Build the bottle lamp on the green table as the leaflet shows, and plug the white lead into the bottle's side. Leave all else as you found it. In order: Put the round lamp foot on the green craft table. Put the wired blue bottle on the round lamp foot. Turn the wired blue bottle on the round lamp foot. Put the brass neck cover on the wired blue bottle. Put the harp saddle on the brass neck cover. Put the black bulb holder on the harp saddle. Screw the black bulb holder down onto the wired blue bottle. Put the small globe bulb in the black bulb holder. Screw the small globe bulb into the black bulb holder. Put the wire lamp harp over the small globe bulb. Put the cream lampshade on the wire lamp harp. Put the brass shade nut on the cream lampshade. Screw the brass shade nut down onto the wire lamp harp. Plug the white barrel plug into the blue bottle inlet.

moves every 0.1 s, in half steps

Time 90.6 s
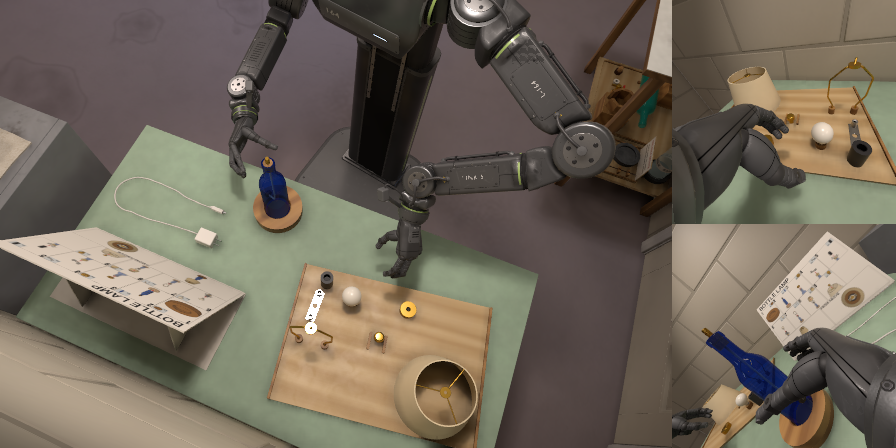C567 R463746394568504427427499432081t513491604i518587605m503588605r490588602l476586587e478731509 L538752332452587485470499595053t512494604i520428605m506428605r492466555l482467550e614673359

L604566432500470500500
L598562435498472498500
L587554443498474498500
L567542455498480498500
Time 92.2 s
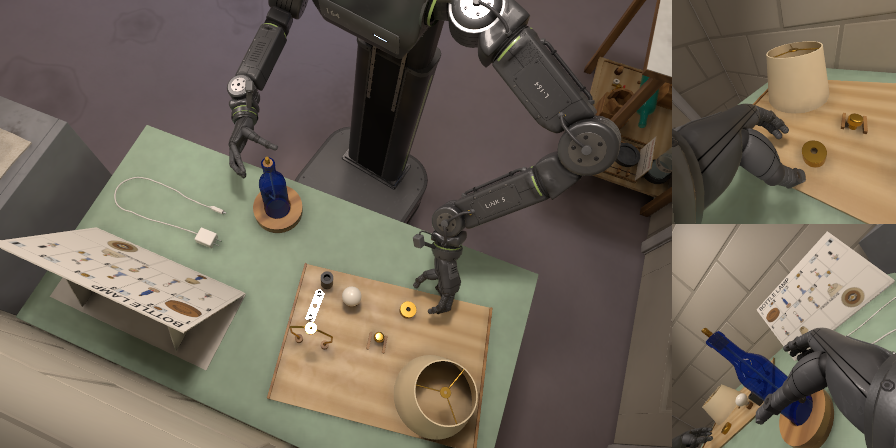C567 R463746394568504427427499432081t513491604i518587605m503588605r490588602l476586587e478731509 L560766317457587475449499586053t512494604i520428605m506428605r492466555l482467550e618676363

hold
L500498502
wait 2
L489508496
L473520487
L462532481
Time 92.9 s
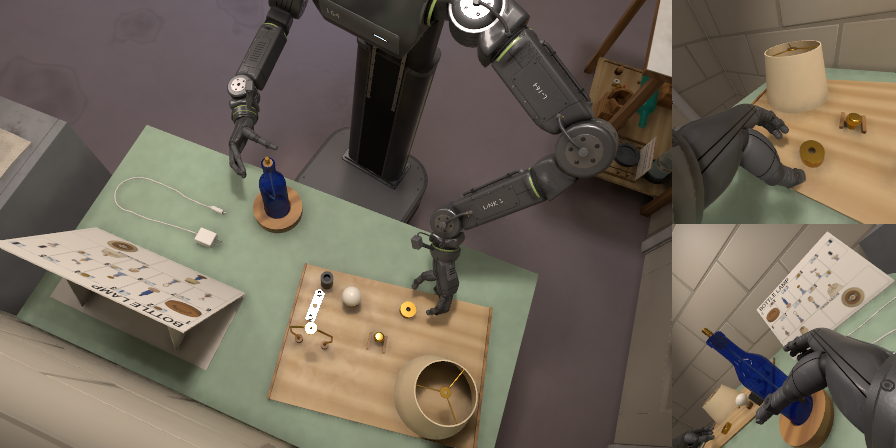C567 R463746394568504427427499432081t513491604i518587605m503588605r490588602l476586587e478731509 L559768316457587475450499586053t512494604i520428605m506428605r492466555l482467550e616677361

L460536479e458540483
L467536484e466540490
L475530488e475536496
L487520494
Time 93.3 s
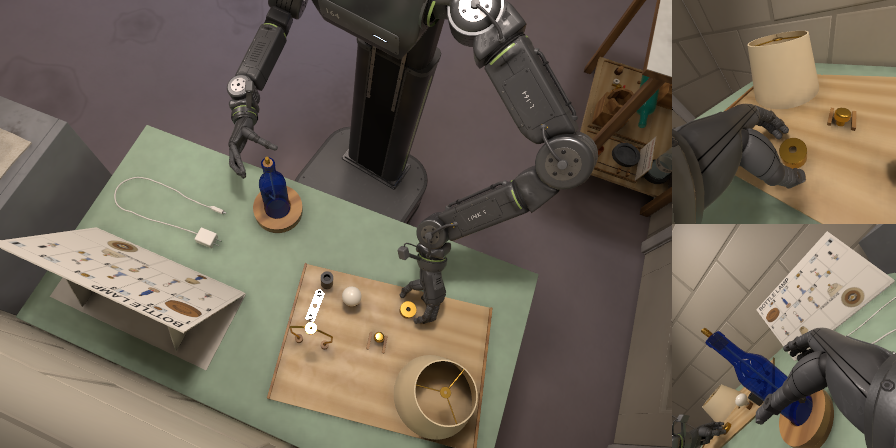C567 R463746394568504427427499432081t513491604i518587605m503588605r490588602l476586587e478731509 L553774313457587475449499586053t512494604i520428605m506428605r492466555l482467550e610683359

hold
hold
L498500502t500498500i500502500m500502500
Lt500495500i500506500m500505500
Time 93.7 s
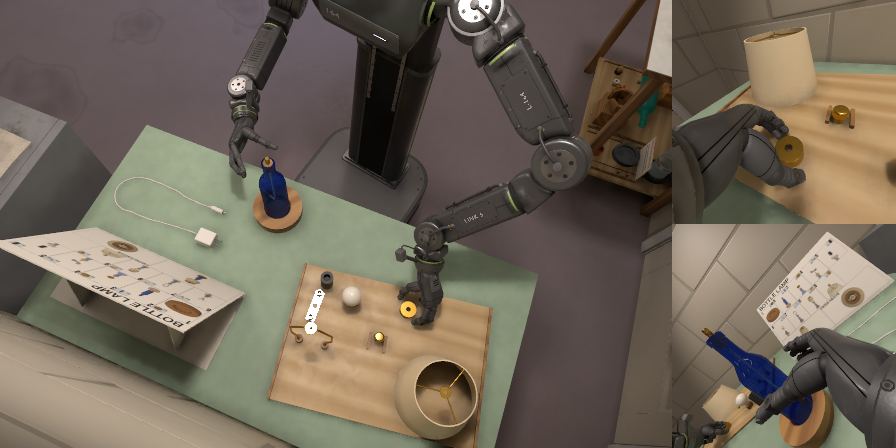C567 R463746394568503427427499432081t513491604i518587605m503588605r490588602l476586587e478731509 L552775312457587475449500586051t512493604i520429605m506428605r492466555l482467550e609685359

Lt500495500
Lt500495500i500505500m499505500
Lt500496500i500505500m499505500
Lt500496500i500505500m499505500
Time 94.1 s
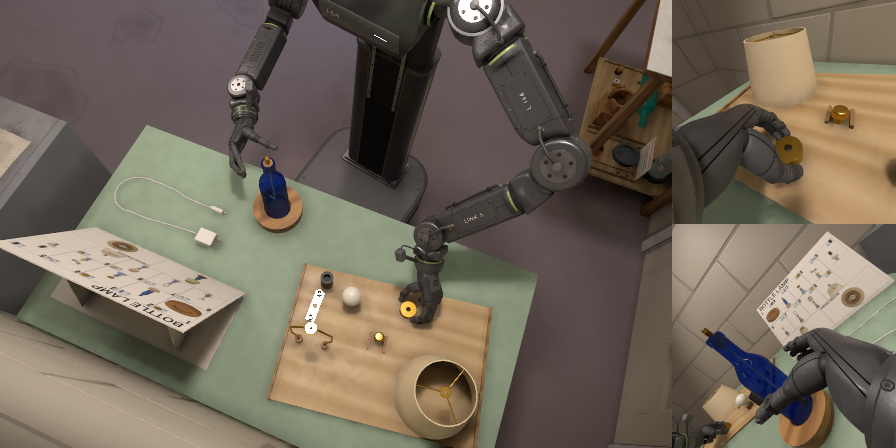C567 R463746394568503427427499432081t513491604i518587605m503588605r490588602l476586587e478731509 L552775312457587475449500586040t513487604i520436605m506433605r492466555l482467550e609685359

Lt500496500i500504500m500505500
Lt500496500i500504500m500505500
Lt500501500i500499500m500505500
Lm499505500
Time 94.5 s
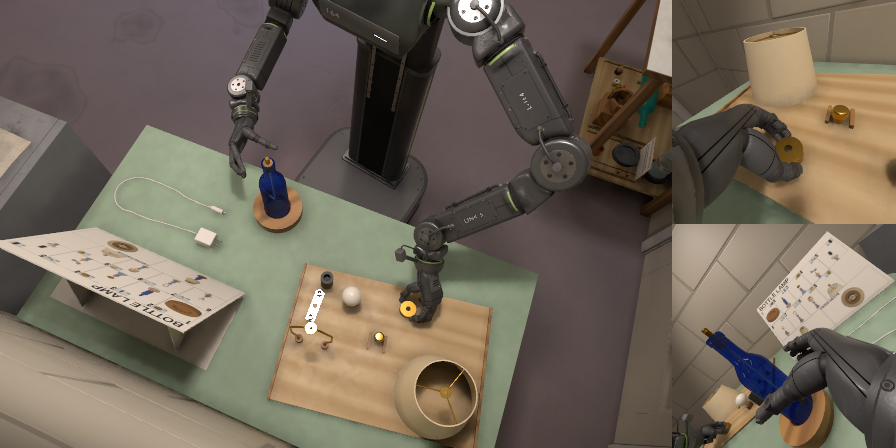C567 R463746394568503427427499432081t513491604i518587605m503588605r490588602l476586587e478731509 L552775312457587475449500586036t512486605i520438605m506437605r492466555l482467550e609685359

Lm499505500
Lt500494499i500502500m499502499
Lt501486498i500506499m500504498r500500498l501500498
Lt501480496i499509499m500507498
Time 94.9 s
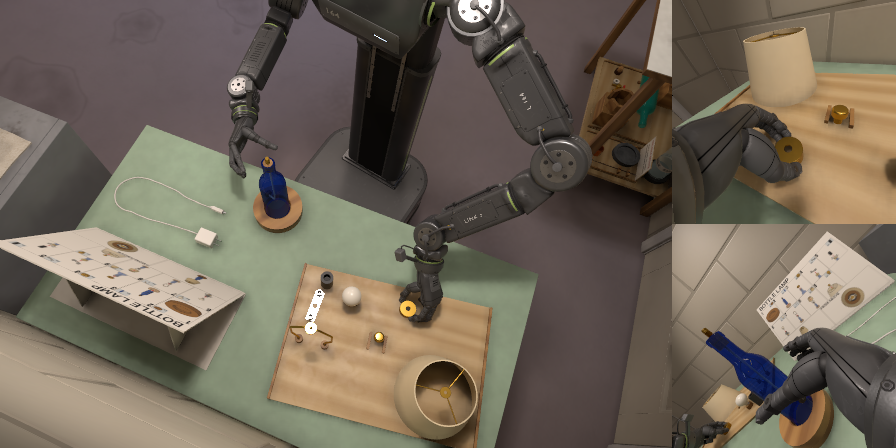C567 R463746394568503427427499432081t513491604i518587605m503588605r490588602l476586587e478731509 L552775312457587475450500586033t513484604i520439605m505438605r492466554l482467549e609685359

Lt501484497m500508498r500500497
Lt501489498i499505499m499506499l501500498
Lr500500498
Lt501488498i499506499m499507498r500500498l500500498
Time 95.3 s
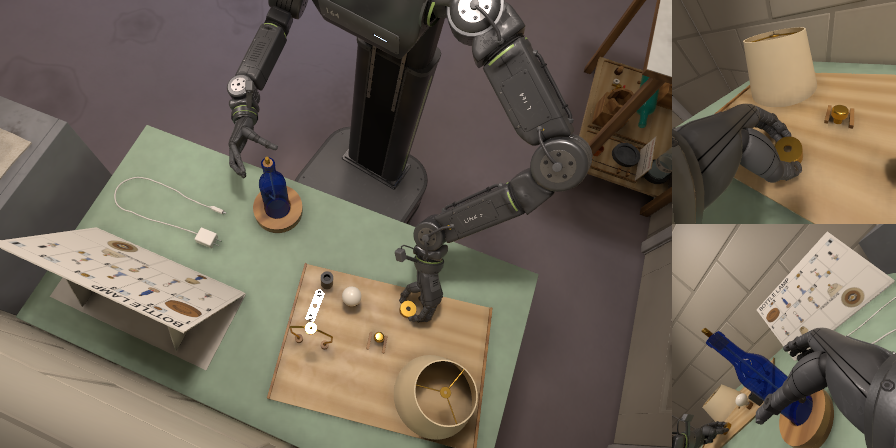C567 R463746394568503427427499432081t513491604i518587605m503588605r490588602l476586587e478731509 L552775312457587475450500586033t513484604i520439605m505438605r492466552l483467547e609685359

Lt501486497m500508498r500500498l500500498
Lt501484497i499508499r500500498
Lt501483496r500500498l500500498
L498492502t500489498i500505499m500506499r500500498
